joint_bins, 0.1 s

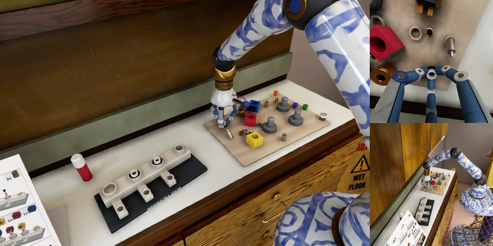R joints 25 43 -1 88 1 48 -75, 534 -226 30, 0 0 -100, 66 75 0, 19, tips 0 -17 147, 15 9 147, -16 9 147. Torso joints 586. Base. Camera 198 358 562, 53 -58 -62, -78 -61 -9

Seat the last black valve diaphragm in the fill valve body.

128 128 128 128 128 128 128 5 128 128 128 128 128 128 128 128 128 128 128 128 128
